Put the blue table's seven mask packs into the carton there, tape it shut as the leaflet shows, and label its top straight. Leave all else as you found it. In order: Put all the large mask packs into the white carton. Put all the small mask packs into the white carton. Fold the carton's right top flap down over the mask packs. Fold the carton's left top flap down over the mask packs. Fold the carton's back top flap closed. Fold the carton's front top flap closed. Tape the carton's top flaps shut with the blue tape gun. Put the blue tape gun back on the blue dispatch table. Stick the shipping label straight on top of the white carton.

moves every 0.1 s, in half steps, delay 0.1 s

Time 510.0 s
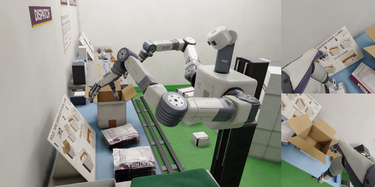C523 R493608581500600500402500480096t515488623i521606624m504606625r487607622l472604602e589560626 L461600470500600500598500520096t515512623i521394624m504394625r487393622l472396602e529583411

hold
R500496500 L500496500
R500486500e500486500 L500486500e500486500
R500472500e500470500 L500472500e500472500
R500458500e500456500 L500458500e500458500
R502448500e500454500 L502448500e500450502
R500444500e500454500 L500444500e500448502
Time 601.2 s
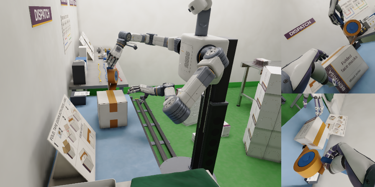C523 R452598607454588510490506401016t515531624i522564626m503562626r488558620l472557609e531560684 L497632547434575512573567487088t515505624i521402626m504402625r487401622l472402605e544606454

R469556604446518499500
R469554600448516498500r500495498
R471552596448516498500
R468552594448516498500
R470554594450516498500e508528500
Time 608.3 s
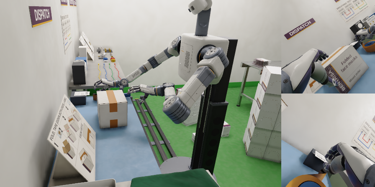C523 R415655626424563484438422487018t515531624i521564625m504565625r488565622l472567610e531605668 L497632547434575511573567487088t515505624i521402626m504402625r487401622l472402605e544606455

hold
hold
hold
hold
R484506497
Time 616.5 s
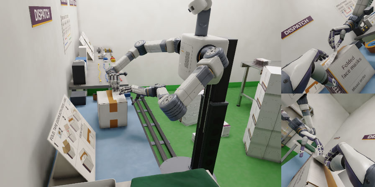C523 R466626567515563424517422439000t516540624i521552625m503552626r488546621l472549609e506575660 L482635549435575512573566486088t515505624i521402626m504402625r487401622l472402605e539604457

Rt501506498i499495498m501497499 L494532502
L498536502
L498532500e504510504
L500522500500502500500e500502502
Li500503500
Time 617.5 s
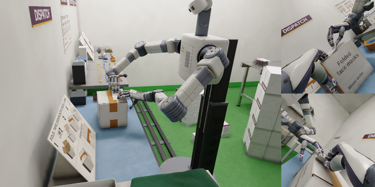C523 R466628568515563424517422439000t516540624i521552625m504551626r488547622l472549609e506575660 L481642550433573513572568486091t515505624i521398624m504398624r487400621l472402605e541606458

Rt500498500i500502500m500502500r500503500l500502500 Li501508502m500507502r500502501
Rt500496500i500504500m500505500r500505500l499504500 Li501509502m500508502
Rt500491500i500508500m500511500r500510500l499513501 Li501509502
Rt500490500i500508500m500509499r500514501l500512500 Li501509502m501508501
Rt499491500m500505500r500509500l502507500 Li501510502m501509501r501501500
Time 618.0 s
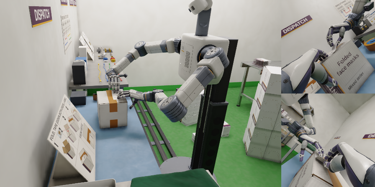C523 R466628568515563424517423439011t516533624i521558625m504560626r487555622l471557610e506575660 L481641550433573513571569486090t515505624i521399625m504399625r487401622l472402605e541606458

Rt499494500m500501500r500505500l501505500
Li500510502m500509501
Rt499498500r500501500 Li500510502m500509501
Li500511502
Rt498500501 Lm500510501
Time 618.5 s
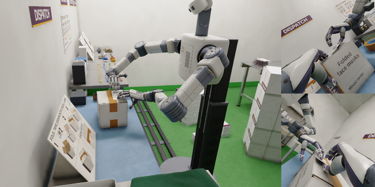C523 R466628568515563424517422439020t516527624i521562625m504562625r488562622l472564610e506575659 L481641550433573513571569486090t515505624i521400625m504400625r488402622l472402605e541606458

Rt498501501
Rt499501500i500501500m500499500r500497500l500497500 Lr499500500
R495500512t500503500m500501500r500501500l500501500
R493496524t501502500i500502501m500502500r500503500l500503500 L500516498i500511501r500499500
R490494535 Lm500510500
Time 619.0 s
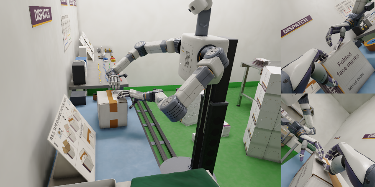C523 R466628569515563424517422439019t514529625i521562625m504563625r488562622l472564610e506575660 L481641550432573513571569486089t515505624i521401625m504401625r487402622l472402605e540606458

R488490539t500499500i500503500m500503500r500504500l500503500
R486482547 Li500511502
R485472555t500497500i500504500m500504500r500503500l500504500 L502512498
R483460567r500502500 L502492500m500510501
R484452575t500496500i500504500m500504500r500503500l500504500 L500472506
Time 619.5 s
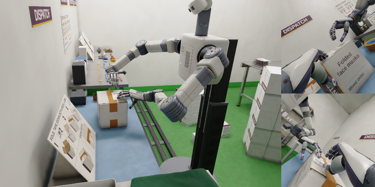C523 R463623581515563424517422439025t515527625i521567625m504567625r487567622l472569610e510572665 L481641550433573513571569486088t515505624i521402625m504402625r488401622l472402605e540606458

R482446581m500502500r500503500 L493468526
R484446579 L488476549m500501500e470500543
R491464553 L485490565i500493499m500493500e467506562
L483502565i500491499m500492500e473510563
L488516545i500492499e488514545
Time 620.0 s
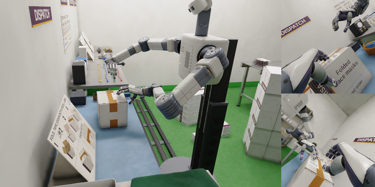C523 R459612597515563424517422439031t515524625i521570625m504570625r487571622l472572610e513567670 L478636559435574513573567485083t515505624i521408626m504406626r488401622l472402605e534606468

L495528518i500496499m500497499e499514524
L500534502e506514510
L502532502e506512506
L500522502
hold
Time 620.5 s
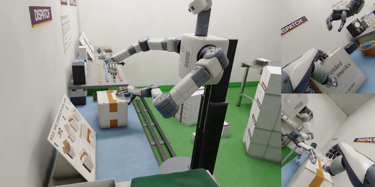C523 R460612597515563424517423439031t515524625i521570625m504570625r487571622l472572610e513567670 L477641563434574513572568486091t515505624i521399624m504399624r488400622l472402605e535609471

Li500504501m501504501r500501500
Li500505502m501505502r500502500
Li501506502
Li501507502m501506502
R496502502 Lm501507501
R494504502 Li501507501
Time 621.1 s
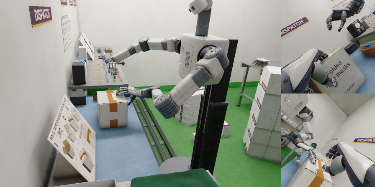C523 R460612597515563424517423439031t515524625i521570625m504570625r487571622l472572610e513567670 L477641563433573513572568486091t515505624i521399625m504399625r488401621l472402605e535609471

Li500508501m501507501
Lm501508501
Li500508502r499502500
Lm501508501
Li501509502
L500502500m501509501
L502480500r500500501
L510458496i500509501r501499500
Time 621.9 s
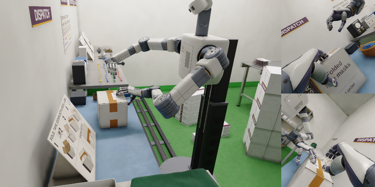C523 R459612597515563424517422439031t515524625i521570625m504570625r487571622l472572610e513568670 L477641563433573513572568486088t515505624i522402626m504402626r487403621l472402605e535609471

L523442489m500505500e493476480
L541434476i499496499m499497499e497476472
L558436467i500493499m499494499e504480464
L570438461i500494499e512486459
L574438458i500497500m500497500e514488461
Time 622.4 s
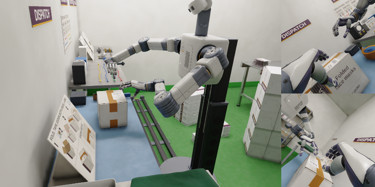C523 R459612597515563424517422439031t515524625i521570625m504570625r487571622l472572610e513568670 L486627559435574513573567486086t515505624i521404626m504404625r488401621l472402605e535604464

L576438456e514488465
L574438456m500499500e515490469
L558450467e509492480
L533474482e506496490
hold
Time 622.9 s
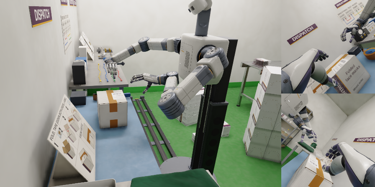C523 R459612597515563424517422439031t515524625i521570625m504570625r487571622l472572610e513568670 L503613549435574513573567486088t515505624i521402626m504402625r488401621l472402605e538602457

hold
L498500500
hold
hold
hold
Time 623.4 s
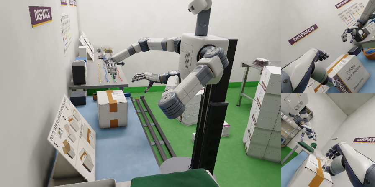C523 R459612597515563424517422439031t515524625i521570625m504570625r487571622l472572610e513568670 L503612549435575513573567486088t515505624i521402626m504402625r488401621l472402605e538602457

hold
hold
hold
hold
hold
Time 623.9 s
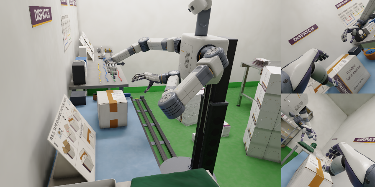C523 R459612597515563424517422439031t515524625i521570625m504570625r487571622l472572610e513568670 L503612549435575513573567486088t515505624i521402626m504402625r488401621l472402605e538602457

hold
hold
hold
hold
hold
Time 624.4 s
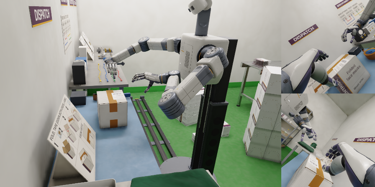C523 R459612597515563424517422439031t515524625i521570625m504570625r487571622l472572610e513567670 L503612549435575513573567486088t515505624i521402626m504402625r488401621l472402605e538602457

done
